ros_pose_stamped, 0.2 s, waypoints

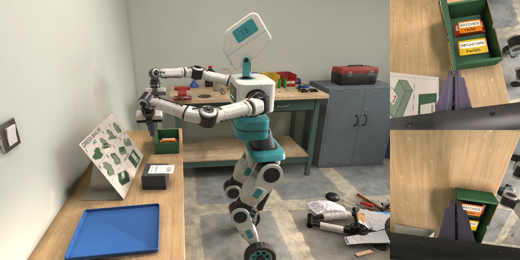R 615 -138 167, 0 24 -97, -100 -1 0, 2. L 611 166 150, 1 -50 -87, -100 -2 0, 2. Base. Camera 419 1564 698, -3 -93 -36, -100 4 -3
right_pose: {position: {x: 0.6149, y: -0.1383, z: 0.1673}, orientation: {x: -0.707, y: 0.697, z: 0.085, w: 0.085}}
right_gripper: {position: 0.0018}
left_pose: {position: {x: 0.6108, y: 0.1658, z: 0.1499}, orientation: {x: 0.688, y: -0.678, z: 0.186, w: 0.181}}
left_gripper: {position: 0.0018}
base: {forward: 0.0000, left: 0.0000, turn_left: 0.000}

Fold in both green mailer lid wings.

right_pose: {position: {x: 0.6113, y: -0.1372, z: 0.1673}, orientation: {x: -0.682, y: 0.722, z: 0.082, w: 0.088}}
right_gripper: {position: 0.0000}
left_pose: {position: {x: 0.6068, y: 0.1654, z: 0.1499}, orientation: {x: 0.711, y: -0.653, z: 0.192, w: 0.174}}
left_gripper: {position: 0.0000}
